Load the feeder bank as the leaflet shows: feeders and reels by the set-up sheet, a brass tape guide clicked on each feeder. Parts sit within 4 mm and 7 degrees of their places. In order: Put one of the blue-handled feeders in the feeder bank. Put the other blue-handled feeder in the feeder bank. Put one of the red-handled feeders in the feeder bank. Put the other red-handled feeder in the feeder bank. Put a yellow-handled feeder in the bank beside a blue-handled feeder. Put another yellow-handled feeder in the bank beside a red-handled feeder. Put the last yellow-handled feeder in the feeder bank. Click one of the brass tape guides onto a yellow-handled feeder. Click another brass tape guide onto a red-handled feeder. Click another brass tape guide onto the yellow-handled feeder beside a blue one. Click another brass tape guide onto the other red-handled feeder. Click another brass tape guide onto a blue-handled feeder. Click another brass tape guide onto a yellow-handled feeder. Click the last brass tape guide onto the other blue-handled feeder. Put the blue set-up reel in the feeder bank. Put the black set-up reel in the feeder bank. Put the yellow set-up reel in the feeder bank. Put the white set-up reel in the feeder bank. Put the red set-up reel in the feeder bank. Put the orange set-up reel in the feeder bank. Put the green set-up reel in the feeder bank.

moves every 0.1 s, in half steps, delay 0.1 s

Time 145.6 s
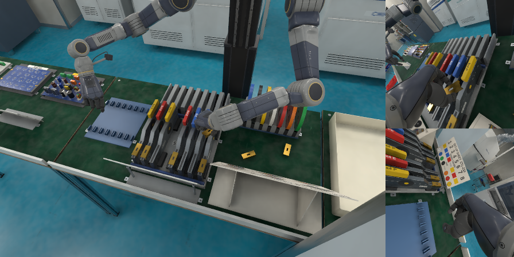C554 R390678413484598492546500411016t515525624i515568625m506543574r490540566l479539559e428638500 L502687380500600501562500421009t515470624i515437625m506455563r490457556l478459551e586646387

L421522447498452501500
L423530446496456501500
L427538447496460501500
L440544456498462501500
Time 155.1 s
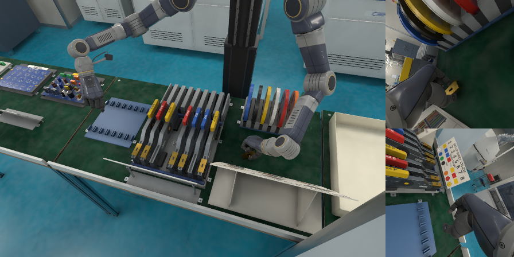C554 R390678413484598492546500411016t515525624i515568625m506543574r490540566l479539559e428639500 L547727375467594490530500405010t515472625i515437626m507457574r490460566l479461559e612662413

L502496499m500500497
L502480501t501487497m500500497r500500497l501499497e506492494
L501460502m500500497r500500497
L499436502t501488497m500500497l500500498
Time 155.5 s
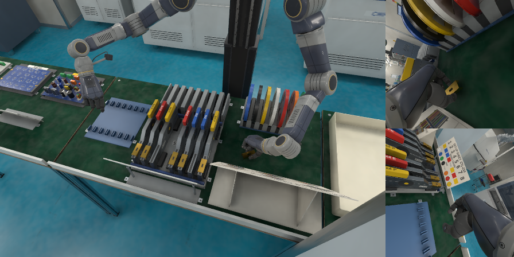C554 R390678413484598492546500411016t515525624i515568625m506543574r490540566l479539559e428638500 L548724375467594489530500405009t515471624i515438626m507457570r491460562l479460556e613661413

L494416502m500500497r499500497l500500498
L484404501
L468404499m500500497r500499497l500499498
L448414499e489476451
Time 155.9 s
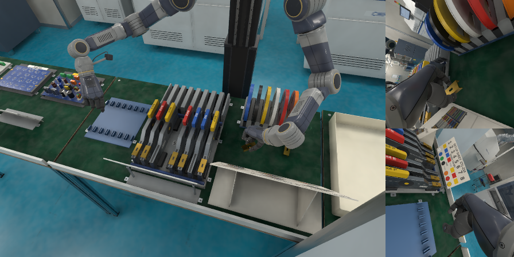C554 R391678413484598492546500411016t515525624i515568625m506543574r490540566l479539559e428638500 L545706375467594489530500405008t515471624i515438626m507457567r490460559l479460553e615659411

L430426498502496499500m500500497r500499498l500499498
L416446499500478500500
L404464500500460500500
L398482502501456502500m500499499r500498499l500499499
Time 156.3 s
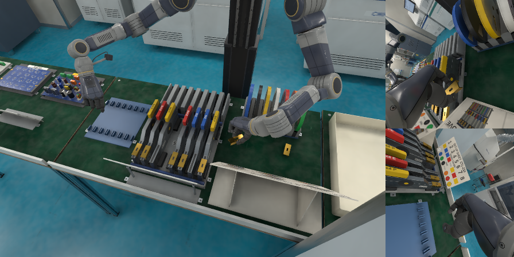C554 R390678413484598492546500411016t515525624i515568625m506543574r490540566l479539559e428638500 L528692374469594486540499408009t515471624i515438626m507456564r490459557l478459551e611656402

L396496501499460502500
L395506499499464502500e450498480
L396508496499468502500
L396510496499470502500
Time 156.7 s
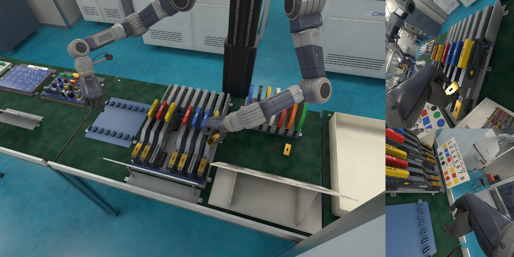C554 R390678413484598492546500411016t515525624i515568625m506543574r490540566l479539559e428638500 L505691374474594478564500423009t515471624i515438626m507455563r490457556l478458551e600656398

L397512498499472502500
L397510498498472501500
L396510496498470501500
L396510496499470502500
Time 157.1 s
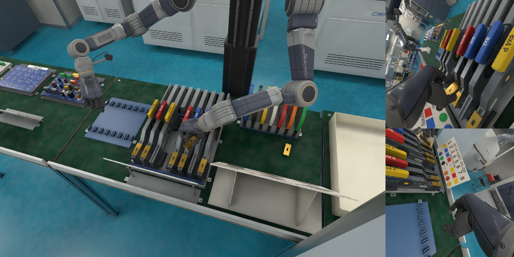C554 R390678413484598492546500411016t515525624i515568625m506543574r490540566l479539559e428638500 L482693373480594474579500439009t515471624i515438626m507455563r490457556l478458551e585653393

L396510496499470502500e415470489
L396510496498470501500
L400512495496472501500
L413518495497476503500
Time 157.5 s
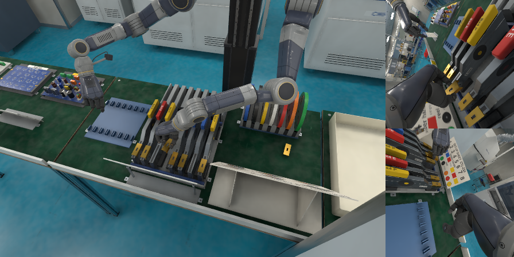C554 R390678413484598492546500411016t515525624i515568625m506543574r490540566l479539559e428638500 L459695372487594470591499457009t515471624i515438626m507455563r490457556l478458551e566647391

L432526496497478503500
L463540497498486501500
L489546497
L503532495
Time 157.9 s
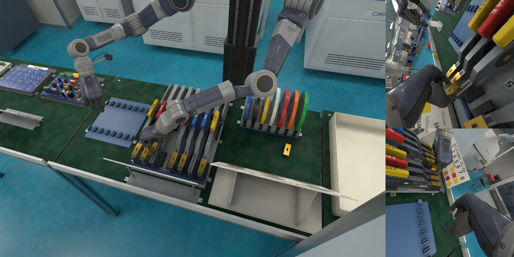C554 R390678413484598492546500411016t515525624i515568625m506543574r490540566l479539559e428638500 L446702372490594468595500469009t515471624i515438626m507455563r490457556l478458551e550642396

hold
hold
hold
hold
hold
